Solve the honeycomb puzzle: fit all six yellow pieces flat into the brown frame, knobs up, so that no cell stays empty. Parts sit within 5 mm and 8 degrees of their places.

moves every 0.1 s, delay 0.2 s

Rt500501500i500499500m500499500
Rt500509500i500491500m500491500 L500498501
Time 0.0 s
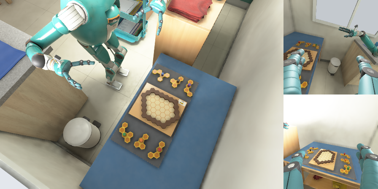C569 R432676343596507472473485405126t500425646i512574647m488574647e335708410 L508669412447529420415481549126t500575645i512426647m488426647e540684527

Rt500512500i500488500m500488500 L501496502
Rt500511500i500489500m500489500 L502490505
Rt500508499i500490499m500490499 L504482508
Rt500506500i500489500m500489500 L504476511
Rt500506500i500489500m500489500 L505474512
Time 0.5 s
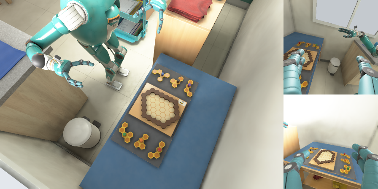C569 R432676343596507472473485405106t500438646i512561647m488561647e335708410 L509666414447529420415481549126t500575645i512426647m488426647e540683527

Rt500506500i500488500m500488500 L505474512
Rt500507500i500489500m500489500 L506473512
Rt500508500i500489500m500489500 L505474512
Rt500509500i500488500m500488500 L504475511
Rt500509500i500488500m500488500 L504481509
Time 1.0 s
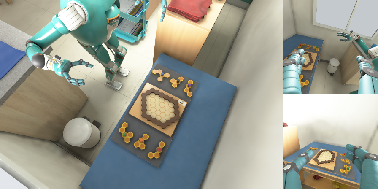C569 R432676343596507472473485405077t500448646i512542647m488542647e335708410 L512650421447528420415481549126t500575645i512426647m488426647e542674530

Rt500509500i500488500m500488500 L502489505
Rt500508500i500488500m500488500 L501495502
Rt500511500i500493500m500493500
Rt500512500i500494500m500494500
Rt500512500i500496500m500496500
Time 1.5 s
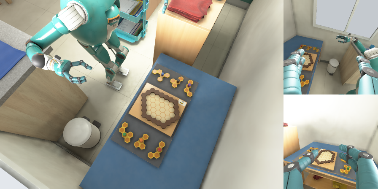C569 R432676343596507472473485405049t500460646i512527647m488527647e335708410 L513644423447528420415481549126t500575645i512426647m488426647e542671531

Rt500503499i500498499m500498499
Rt500510497i500490497m500490497
Rt500503499i500498499m500498499 B500498501
Rt500512497i500493498m500493498 B501493504
Rt500501501i500504501m500504501 B502485508
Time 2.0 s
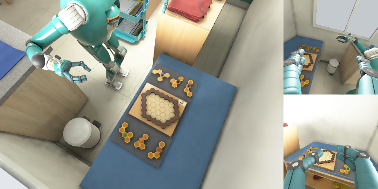C569 R432676343596507472473485405027t500475644i512519645m488519645e335708410 L513644423447528420415481549126t500575645i512426647m488426647e542671531

Rt500503500i500498500m500498500 B502478512
Rt500497502i500505502m500505502 B502473514
Ri500503501m500503501 B503470516
B504468517
B504468518
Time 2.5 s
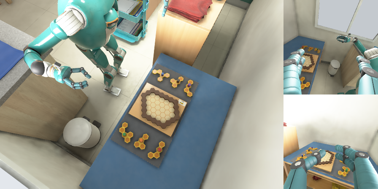C569 R435676333597507476477485404024t500478645i512519646m488519646e335708399 L512644417451528418413481546126t500575645i512426647m488426647e537671527

B503469517
B503472515
B502477513
B502483510
B501490505
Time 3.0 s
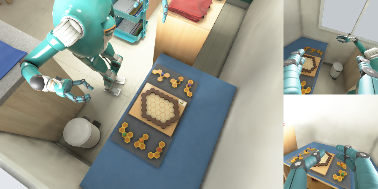C569 R440676316598507483484485402027t500477645i512521646m488521646e336708374 L511644405456529415410481540126t500575645i512426647m488426647e528671516

hold
B500500500
B500499501
B500497502
B500496502
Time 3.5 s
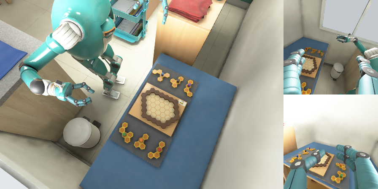C569 R441675315598507484485485402027t500477645i512521646m488521646e336708370 L511644405457528414410481539126t500575645i512426647m488426647e527671514

B501496502
B501495503
B501494503
B500493504
B500492504
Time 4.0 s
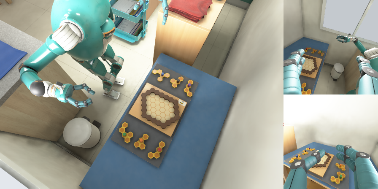C569 R442676312599507485486485402027t500477645i512521646m488521646e336708367 L512644403458528414409481538126t500575645i512426647m488426647e526671513

B501492504
B501492504
B501491505
B501490506
B501490506
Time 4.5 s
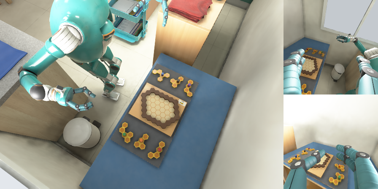C569 R443676309599507486487485402027t500477645i512521646m488521646e337708362 L511644400459528413409481537126t500575645i512426647m488426647e525671511

B501490505
B501490505
B501490506
B501489506
B501489506
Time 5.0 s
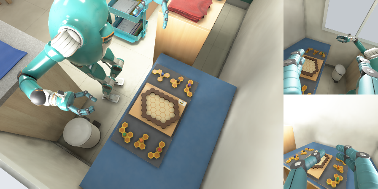C569 R445676304599507488489485402027t500477645i512521646m488521646e337708355 L511644397461528412408481535126t500575645i512426647m488426647e522671508

B501490505
B501490505
B501490505
B501490506
B501491505
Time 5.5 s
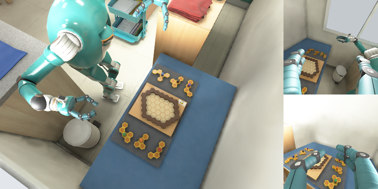C569 R447676298599507490492485401027t500477645i512521646m488521646e339708347 L511644393463528411407481532126t500575645i512426647m488426647e520671504

B501491505
B501492504
B501493504
B500493504
B500494504
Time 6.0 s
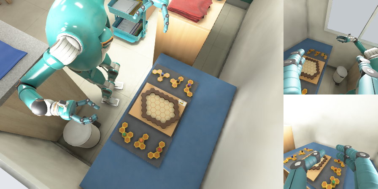C569 R449676295599507492493485401027t500477645i512521646m488521646e340708342 L512644390465528411407481531126t500575645i512426647m488426647e518671502

B500495503
B501495502
B501496502
B500497501
B500498501
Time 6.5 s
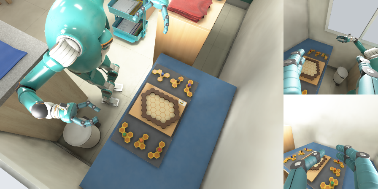C569 R450676292600507493494485401027t500477645i512521646m488521646e340708338 L512644388466528410406481530126t500575645i512426647m488426647e517671500

hold
hold
hold
hold
hold
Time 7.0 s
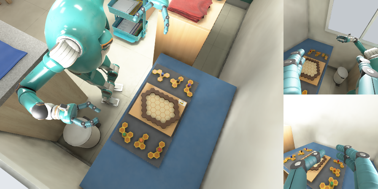C569 R450676291600507494495485401027t500477645i512521646m488521646e340708336 L512644388466528410406481530126t500575645i512426647m488426647e516671499

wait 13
R502501500
R504502501
R511503503500501501500
R521505504500502502500
R532507507500502503500
R539508509500503504500
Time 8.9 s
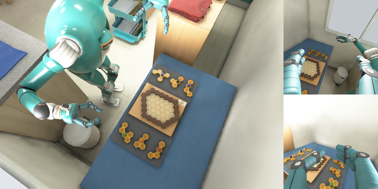C569 R453677292599507493494485401027t500477645i512521646m488521646e340707335 L512644388466528410406481529126t500575645i512426647m488426647e516671499

R538508510500503504500e501450465
R534507511500502503500e512475468
R532507510500502503500e528511472
R531507508500503503500e532517473
R529507507500503503500e524488471 Le499500501
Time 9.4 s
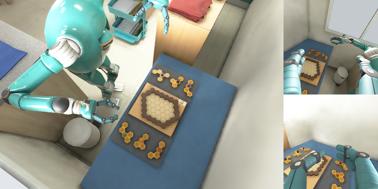C569 R472681296598514489491485402027t500477645i512521646m488521646e343690319 L512644388466528410406481529126t500575645i512426647m488426647e516671499

R528506508499503503500e520467469
R530511510500503504500e530476468
R538512513500503504500e545497468
R545514515500504504500e560508468
R547518516500504505500e565506471
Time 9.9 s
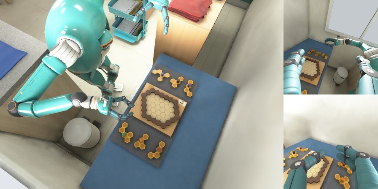C569 R488686301597520484487483402027t500477645i512521646m488521646e358686302 L512645388466528410406481529126t500575645i512426647m488426647e517672499

R544515517500504505500
R539517517500504506500
R536516516500503505500
R534516515500503505500
R533517515500503505500e552524503
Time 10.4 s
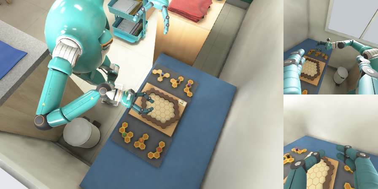C569 R512694309593528476481482404027t500477645i512521646m488521646e392687288 L512644388466528410406481529126t500575645i512426647m488426647e516671499

R534518517500503505500e552536510
R536520520500503505500
R536519521500503505500
R535520522500503506500
R534520522499503506500
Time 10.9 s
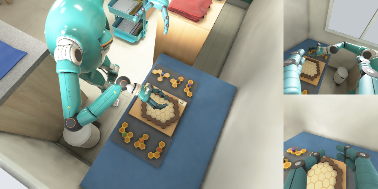C569 R533705318588537469476479405027t500477645i512521646m488521646e427702292 L512644388466528410406481529126t500575645i512426647m488426647e516671499

R533520522500504505500
R531520522500504505500e539512527
R529519522500504505500e536508527
R528518523500504505500e534507529
R527519524500503506500
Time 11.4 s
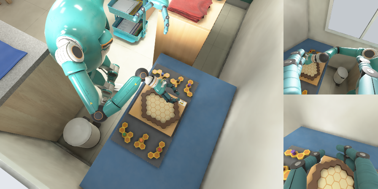C569 R550716328582545464472476407027t500477645i512521646m488521646e447709303 L512644388466528410406481529126t500575645i512426647m488426647e516671499

R526517524499503505500
R524517524500504505500
R522516524500504505500
R522515525500504505500e526497532
R521514526500504505500e525494533
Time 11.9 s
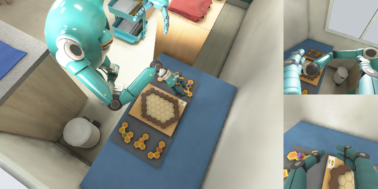C569 R565726340574553458468473409027t500477645i512521646m488521646e465713320 L512644388466528410406481529126t500575645i512426647m488426647e516671499

R519512526500504505500
R517511525500503505500
R514510523500503505500
R511508520500503504500
R508507516500502503500
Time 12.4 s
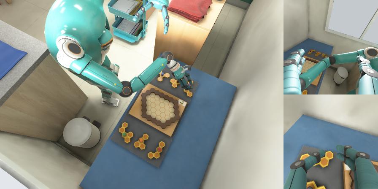C569 R577734355564560452463469412027t500477645i512521646m488521646e480709342 L512644388466528410406481529126t500575645i512426647m488426647e516671499

R505506511500501502500
R503503505
R501502502
hold
hold
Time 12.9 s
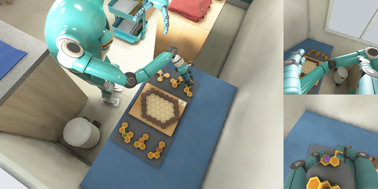C569 R580737361560563450462467413027t500477645i512521646m488521646e483708350 L512644388466528410406481529126t500575645i512426647m488426647e516671499

hold
R499503499
R499507500
R499511500499500500500
R499513500
R499515500
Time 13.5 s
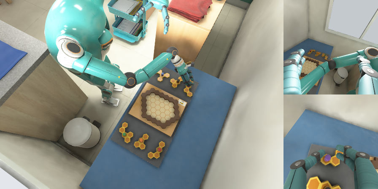C569 R580738361560563450462467413027t500477645i512521646m488521646e482708350 L512644388466528410406481529126t500575645i512426647m488426647e516671499

R500516501t500504500i500496500m500496500e499503501
R500513501t500511500i500489500m500489500
R500508500t500503499i500498499m500498499
R500505500t500502500i500498500m500498500
Rt500501500i500499500m500499500
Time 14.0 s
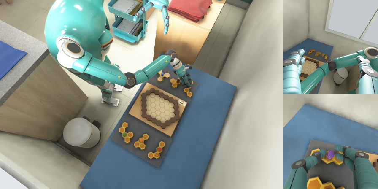C569 R580746361560562450462467414019t500481646i512518647m488518647e482711351 L512644388466528410406481529126t500575645i512426647m488426647e516671499

Rt500507498i500495499m500494499
Rt500511496i500491497m500491497
Rt500499500i500499500m500501500
Rt500502500i500499500m500497499
Rt500506498i500498499m500493497
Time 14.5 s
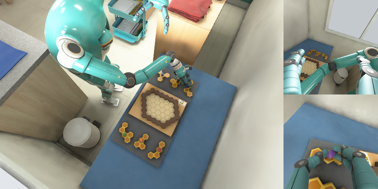C569 R580747361560562450462467414009t500487644i512512645m488514646e481711351 L512644388466528410406481529126t500575645i512426647m488426647e516671499

Rm500493498
Rt500507498i500496499m500492498
Rt500506498i500498500
R500499500
R500496500t500507497i500498500m500491497
R499492500
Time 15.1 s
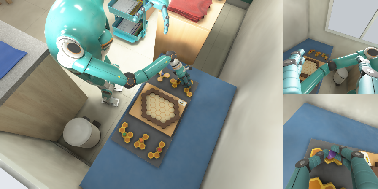C569 R580747361560562450462467414007t500488645i512509645m488514646e481711351 L512644388466528410406481529126t500575645i512426647m488426647e516671499

R497486498
R493482495500498501500
R482481489500496501500
R471482483500494500500
R462485478499492500500i500498499m500490496e474508451
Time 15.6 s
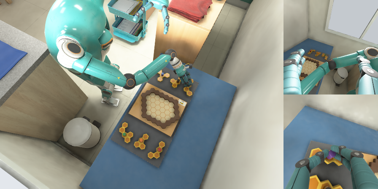C569 R577740360561563451464467413006t500488645i512508645m488514646e479711344 L512644388466528410406481530126t500575645i512426647m488426647e516671499

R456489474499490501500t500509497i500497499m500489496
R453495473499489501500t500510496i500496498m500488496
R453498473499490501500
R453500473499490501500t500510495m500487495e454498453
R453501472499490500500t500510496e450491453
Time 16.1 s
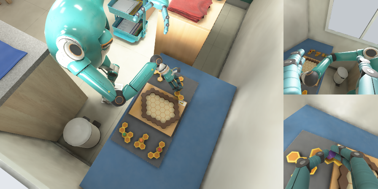C569 R557734349567562460479465409005t500488645i512508645m488514646e465715323 L512644388466528410406481530126t500575645i512426647m488426647e516671499

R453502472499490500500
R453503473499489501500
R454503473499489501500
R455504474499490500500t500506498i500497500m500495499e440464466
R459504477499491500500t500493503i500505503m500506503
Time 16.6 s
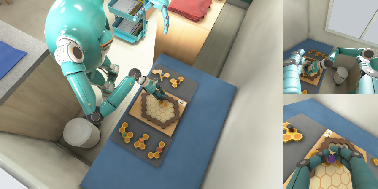C569 R528735334574562475499463407000t500495642i512505643m488505643e429707295 L512644388466528410406481530126t500575645i512426647m488426647e516671499

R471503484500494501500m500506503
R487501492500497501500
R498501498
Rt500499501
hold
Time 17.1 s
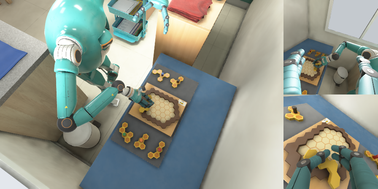C569 R513737326576563483510463408003t500490645i512510646m488509646e412694288 L512644388466528410406481530126t500575645i512426647m488426647e516671499

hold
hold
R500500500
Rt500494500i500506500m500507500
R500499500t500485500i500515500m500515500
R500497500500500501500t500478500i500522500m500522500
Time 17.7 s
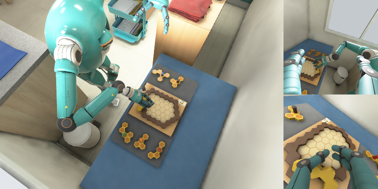C569 R513737326576563483510462408005t500488646i512510646m488510646e412694288 L512644388466528410406481529126t500575645i512426647m488426647e516671499

R500495501500501502500t500474500i500526501m500526501
R500494501501501504500t500473499i500528500m500528500
R500494502502502507500t500473500i500528500m500528500
R500493501501503509500t500476500i500527499m500527499
R500493502502504510500t500484500
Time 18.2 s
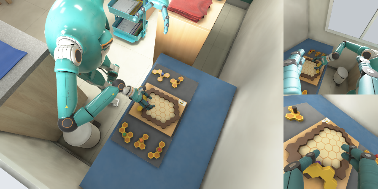C569 R513735326574565483511463408063t500459646i512539647m488539647e414693287 L512644388466528410406481529126t500575645i512426647m488426647e516671499

R500494502502504512500t500489499
R500496503502504513500
R499497503502504513500m500501500
R499498503502504513500t500499500
R500499503502504513500
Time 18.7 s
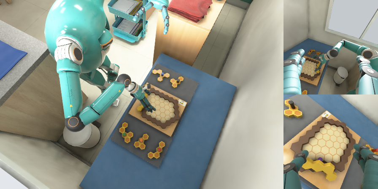C569 R512732327556581481511470405115t500433645i512565646m488566646e426691288 L512644388466528410406481529126t500575645i512426647m488426647e516671499

R500500502502505513500t500501500
R500500502502505512500
R500499502502504512500
R500499502502504513500
R500500503503504513500e521497508
